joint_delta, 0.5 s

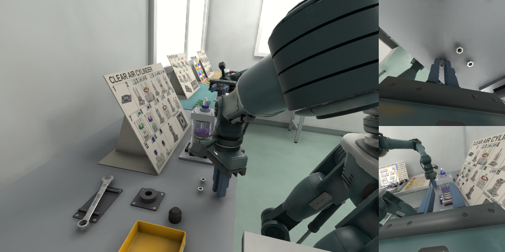R joints 40 70 -67 85 -5 70 -117, 424 -256 967, 12 99 -1, 99 -12 0, 34. L joints 80 38 -114 112 -110 66 114, 369 147 801, 1 1 -100, 57 -82 0, 12. Torso joints 416. Base. Camera 376 608 1143, 16 -92 -37, -98 -20 7

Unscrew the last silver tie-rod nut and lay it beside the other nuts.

R500499500499500501500500 L491498497492491493500515 B500500500
